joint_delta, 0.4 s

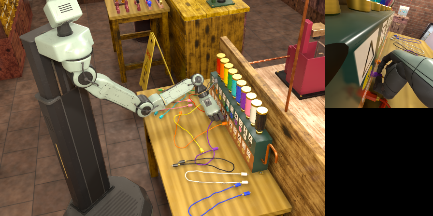R joints -66 36 67 -39 -93 110, 486 564 36, 23 32 -92, 75 -66 -5, 1, tips 22 41 129, 28 69 132, 8 54 76, -14 52 67. Torso joints 573. Base. Camera 1251 -811 1331, -52 60 -61, 78 62 -6

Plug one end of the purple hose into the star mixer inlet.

R499501499500501500504t498497500i496503499m500500499r500500501 B500500500
